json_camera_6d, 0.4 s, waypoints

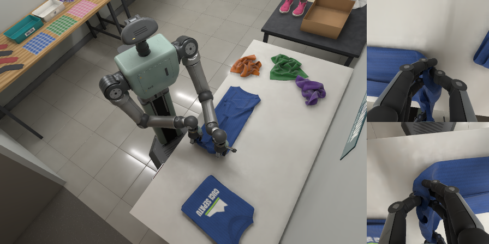R 86 111 1547, 18 47 87, 56 -77 30, 2, tips 0 -13 144, 23 -3 144, 0 7 148, -23 -4 143. L 237 186 1478, 18 47 87, -55 78 -31, 1, tips 0 10 143, 23 9 141, 0 -9 148, -23 1 144. Base. Camera 2266, -14 -52 -84
{"right": {"position": [0.086, 0.111, 1.547], "rotation": [-0.811, -0.429, 0.398, 0.558, -0.773, 0.303], "gripper": 0.002, "thumb": [0.000, -0.013, 0.144], "index": [0.023, -0.003, 0.144], "middle": [0.000, 0.007, 0.148], "ring": [-0.023, -0.004, 0.143]}, "left": {"position": [0.237, 0.186, 1.478], "rotation": [0.818, 0.417, -0.396, -0.546, 0.780, -0.306], "gripper": 0.001, "thumb": [0.000, 0.010, 0.143], "index": [0.023, 0.009, 0.141], "middle": [0.000, -0.009, 0.148], "ring": [-0.023, 0.001, 0.144]}, "base": [0.000, 0.000, 0.000]}

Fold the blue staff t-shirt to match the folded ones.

{"right": {"position": [0.086, 0.110, 1.547], "rotation": [-0.810, -0.431, 0.397, 0.559, -0.773, 0.301], "gripper": 0.000, "thumb": [0.000, 0.010, 0.132], "index": [0.023, -0.009, 0.140], "middle": [0.000, -0.011, 0.140], "ring": [-0.023, -0.010, 0.140]}, "left": {"position": [0.237, 0.185, 1.479], "rotation": [0.819, 0.417, -0.394, -0.544, 0.782, -0.303], "gripper": 0.000, "thumb": [0.000, -0.008, 0.133], "index": [0.023, 0.010, 0.141], "middle": [0.000, 0.009, 0.140], "ring": [-0.023, 0.007, 0.141]}, "base": [0.000, 0.000, 0.000]}
